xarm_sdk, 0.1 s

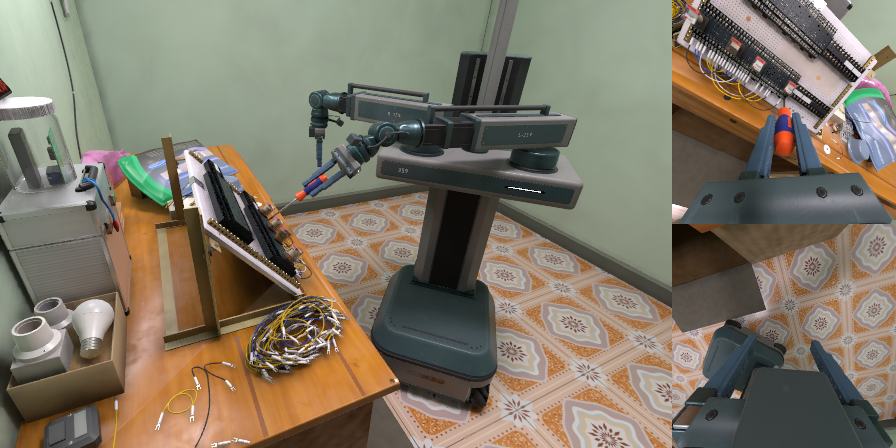R -43 -580 783, 0 0 -100, -91 -42 0, 80. L 461 -401 892, 56 -62 -54, -31 -77 57, 23. Camera 1267 -57 1274, -83 -28 -49, -34 94 4
right.set_servo_cartesian([-43.4, -579.6, 783.2, -180.0, 0.2, -65.3])
right.set_gripper_position(850)
left.set_servo_cartesian([460.8, -400.8, 892.1, 133.9, -38.3, 11.1])
left.set_gripper_position(243)

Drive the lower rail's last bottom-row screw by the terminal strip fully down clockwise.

right.set_servo_cartesian([-43.3, -579.6, 783.2, -180.0, 0.2, -65.3])
left.set_servo_cartesian([460.9, -398.1, 891.9, 124.6, -15.6, 31.6])
left.set_gripper_position(0)
